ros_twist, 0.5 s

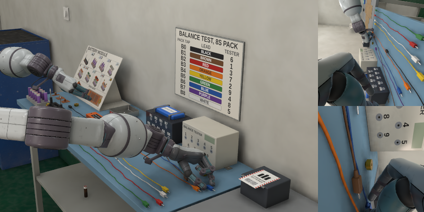R 868 -681 16, 5 -80 -60, 100 0 9, 8, tips 19 38 153, 23 78 155, 9 55 87. L 757 38 164, 79 -7 -61, 1 100 -9, 5, tips 21 -40 153, 24 -76 155, 8 -55 93. Base. Camera -26 -1702 763, 53 78 -32, 83 -56 0

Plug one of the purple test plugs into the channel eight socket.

right_twist: {linear: {x: 0.014, y: 0.076, z: 0.086}, angular: {x: 0.01, y: -0.01, z: -0.02}}
right_gripper: {position: 0.006}
right_thumb: {thumb_x: 0.001, thumb_y: 0.003, thumb_z: 0.002}
right_index: {index_x: 0.000, index_y: 0.000, index_z: 0.000}
right_middle: {middle_x: 0.000, middle_y: 0.000, middle_z: 0.009}
left_twist: {linear: {x: 0.000, y: 0.000, z: 0.000}, angular: {x: 0.00, y: 0.00, z: 0.00}}
left_gripper: {position: 0.005}
left_thumb: {thumb_x: 0.000, thumb_y: 0.000, thumb_z: 0.000}
left_index: {index_x: 0.000, index_y: 0.000, index_z: 0.000}
left_middle: {middle_x: 0.000, middle_y: 0.000, middle_z: 0.000}
cmd_vel: {linear: {x: 0.000, y: 0.000}, angular: {z: 0.000}}
